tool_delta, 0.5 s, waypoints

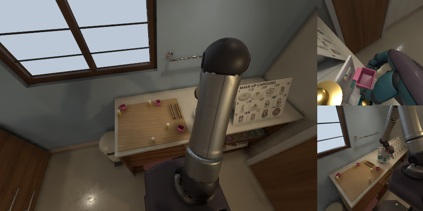R 365 654 455, 30 86 42, 66 13 -74, 40, tips 15 20 124, 24 74 125, 7 75 125, -10 42 56, -22 42 51. Base. Head -11 52. Camera 852, 0 79 61, 100 0 0

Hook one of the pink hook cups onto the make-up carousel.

R506500506498500501486t501512498i499494499m500494499r500500500l501499501 B500500500 E501500
